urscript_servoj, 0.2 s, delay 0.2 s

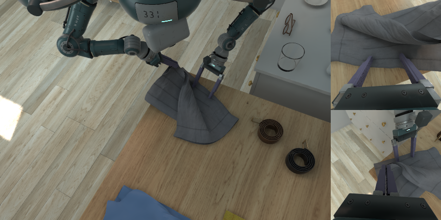R joints 30 40 -96 132 -141 51 -20, 63 26 870, -22 61 -76, 94 33 0, 3. L joints -42 46 -34 112 -24 -18 -144, 128 143 767, 48 -40 -78, -64 -77 -1, 80. Torso joints 623. Camera 749 123 1744, -47 -12 -88, -6 99 -11
servoj([0.5224, 0.7037, -1.6678, 2.3025, -2.4625, 0.8870, -0.3409]) # right
rq_move(247) # right
servoj([-0.7395, 0.7996, -0.6003, 1.9630, -0.4104, -0.3079, -2.5095]) # left
rq_move(1) # left
set_torso([0.623])

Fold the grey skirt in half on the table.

servoj([0.2777, 0.6625, -1.6586, 2.1487, -2.7596, 0.7803, -0.2389]) # right
rq_move(255) # right
servoj([-0.7376, 0.7970, -0.6051, 1.9596, -0.4108, -0.3144, -2.5126]) # left
rq_move(0) # left
